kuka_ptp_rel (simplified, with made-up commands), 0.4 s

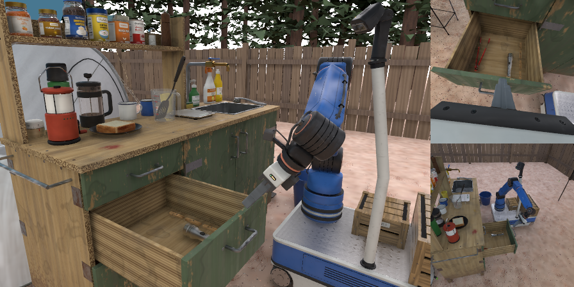R joints -100 36 73 -38 81 -71, 288 766 227, 62 -1 -79, 0 -100 1, 0. Camera -41 1417 600, 54 -80 -27, -83 -56 1

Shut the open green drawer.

PTP_REL {A1 -0.34, A2 4.33, A3 -0.79, A4 0.50, A5 -2.80, A6 2.34}
